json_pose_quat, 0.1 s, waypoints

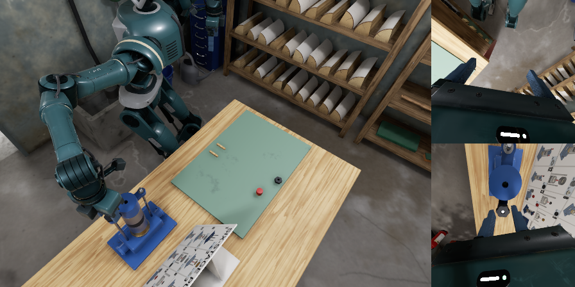R 140 -743 268, 1 0 -100, 98 -19 1, 35. L 271 98 273, 0 0 -100, 0 100 0, 110. Base. Camera 443 -971 937, -8 60 -79, 99 16 2
{"right": {"position": [0.140, -0.743, 0.268], "rotation": [0.002, 0.772, 0.636, 0.002], "gripper": 0.035}, "left": {"position": [0.271, 0.098, 0.273], "rotation": [0.000, 0.000, -1.000, 0.000], "gripper": 0.110}, "base": [0.000, 0.000, 0.000]}

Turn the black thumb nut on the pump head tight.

{"right": {"position": [0.139, -0.742, 0.268], "rotation": [0.001, 0.724, 0.690, -0.001], "gripper": 0.019}}
